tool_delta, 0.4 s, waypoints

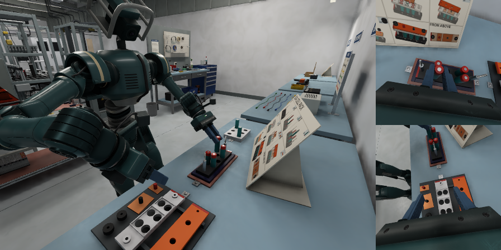R -89 270 344, 38 76 52, 80 0 -59, 72. L 125 328 640, 59 67 -45, -60 0 -80, 20. Base. Camera 428, 0 38 92, 100 -1 0

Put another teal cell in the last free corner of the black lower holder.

R501500500500501500500 L497500503500501501491 B500500500
